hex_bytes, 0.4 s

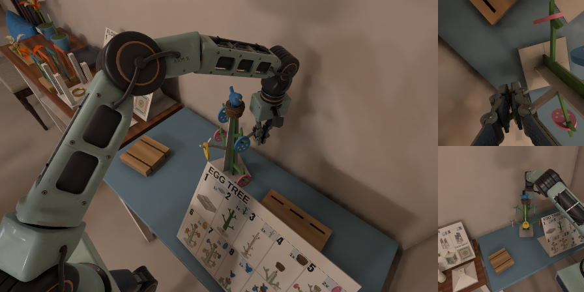R 142 587 534, -2 100 5, -93 0 -36, 5. Base. Camera 780, 1 76 65, 100 -1 0

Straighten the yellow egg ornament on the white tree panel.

7F97FA7F280F86F803D8E800800800
